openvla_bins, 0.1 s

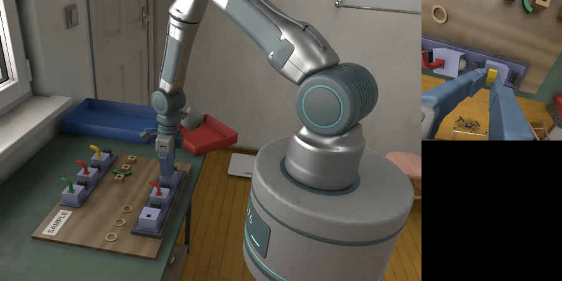R -137 99 1235, -6 87 49, 19 -47 86, 10. Base. Camera 777, 7 -87 -49

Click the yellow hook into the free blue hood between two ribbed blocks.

128 128 128 128 128 128 1 128 128 128
